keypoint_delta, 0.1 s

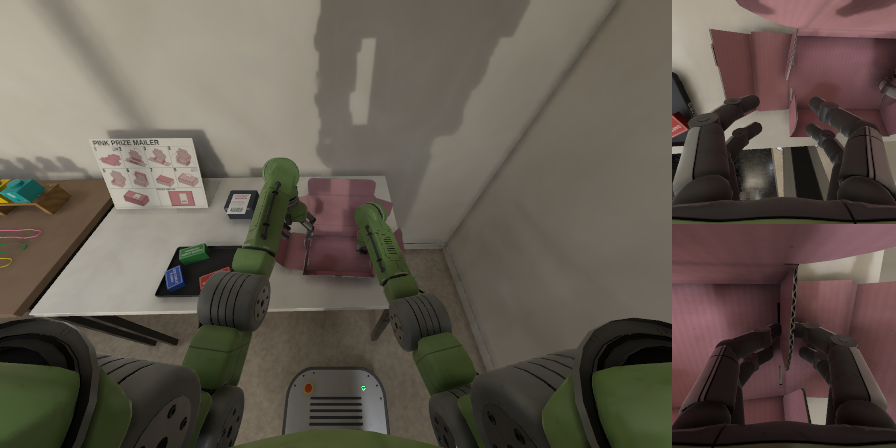R 137 751 467, 14 97 18, 99 -13 -3, 0, tips 15 -8 145, 18 7 140, -18 26 146, -18 -21 145. L -129 616 445, 3 100 1, 100 -3 -5, 54, tips 18 35 147, 18 -35 147, -18 -35 147, -18 35 147. Base. Head 0 52. Camera 774, 0 79 61, 100 0 0

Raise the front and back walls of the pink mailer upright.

R500509500501500496501500496t500507497i500489495m500503500r500487502 L500501501500500500500500500t500500500i500501499m500500500r500500501 B500500500
